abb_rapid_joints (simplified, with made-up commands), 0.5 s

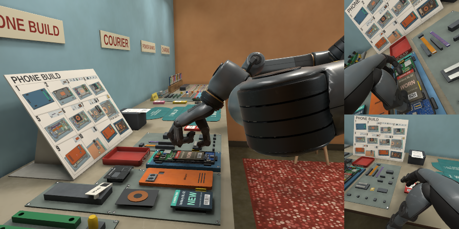R joints 131 137 -142 117 -70 43 -172, 455 -326 910, 4 52 -85, 100 -8 0, 96, tips 17 -13 122, 29 106 123, 6 107 125, -18 107 121. L joints 70 41 -74 118 41 -96 102, 533 -8 844, -1 0 -100, -98 -22 1, 25, tips 17 -17 108, 27 -75 109, 6 -44 75, -13 -40 67. Torso joints 522. Base. Camera 404 633 1083, 26 -94 -21, -97 -26 -3
T_ROB_R: MoveAbsJ [131.0,137.0,-142.1,117.0,-69.6,42.8,-172.3], v10, fine, tool0;
T_ROB_R: g_MoveTo 96.0;
T_ROB_R: Set_thumb [16.9,-12.7,121.9];
T_ROB_R: Set_index [29.1,106.0,123.5];
T_ROB_R: Set_middle [5.6,107.0,124.6];
T_ROB_R: Set_ring [-18.0,106.8,121.1];
T_ROB_L: MoveAbsJ [70.4,40.5,-74.2,118.1,41.5,-96.1,102.1], v10, fine, tool0;
T_ROB_L: g_MoveTo 25.3;
T_ROB_L: Set_thumb [17.3,-17.4,107.9];
T_ROB_L: Set_index [26.5,-74.9,109.5];
T_ROB_L: Set_middle [5.6,-43.5,74.7];
T_ROB_L: Set_ring [-13.1,-40.0,66.7];
Set_torso [522.0];
Set_base [0.0,0.0,0.0];

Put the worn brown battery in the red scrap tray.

T_ROB_R: Set_thumb [16.8,-12.7,121.9];
T_ROB_R: Set_index [29.1,105.9,123.5];
T_ROB_L: MoveAbsJ [69.9,40.6,-74.6,117.8,40.8,-95.5,102.1], v10, fine, tool0;
T_ROB_L: g_MoveTo 34.0;
T_ROB_L: Set_thumb [17.3,-9.4,113.9];
T_ROB_L: Set_index [27.5,-82.9,115.5];
T_ROB_L: Set_middle [5.6,-44.3,74.0];
T_ROB_L: Set_ring [-13.1,-40.1,66.6];
Set_base [0.1,0.0,0.0];
